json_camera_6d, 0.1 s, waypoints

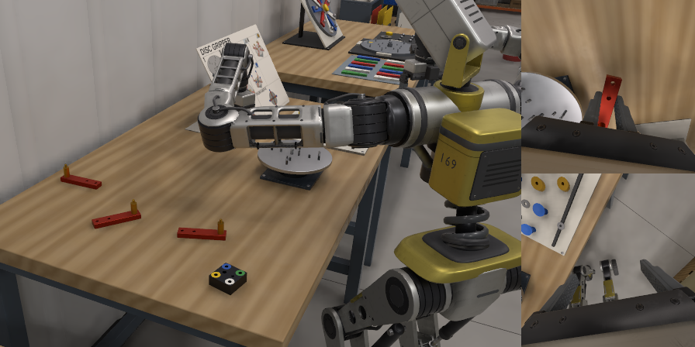R 457 -209 1563, -5 89 45, 92 -13 36, 110. L -74 -110 1448, -5 89 45, -71 -35 61, 24. Base. Camera 662, 5 -89 -45
{"right": {"position": [0.457, -0.209, 1.563], "rotation": [-0.383, -0.436, 0.815, 0.923, -0.134, 0.362], "gripper": 0.110}, "left": {"position": [-0.074, -0.110, 1.448], "rotation": [-0.706, 0.287, -0.647, -0.706, -0.354, 0.614], "gripper": 0.024}, "base": [0.000, 0.000, 0.000]}

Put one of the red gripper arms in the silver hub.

{"right": {"position": [0.457, -0.209, 1.563], "rotation": [-0.383, -0.436, 0.815, 0.923, -0.133, 0.362], "gripper": 0.110}, "left": {"position": [0.046, -0.123, 1.464], "rotation": [-0.517, 0.364, -0.775, -0.855, -0.276, 0.440], "gripper": 0.000}, "base": [0.000, 0.000, 0.000]}
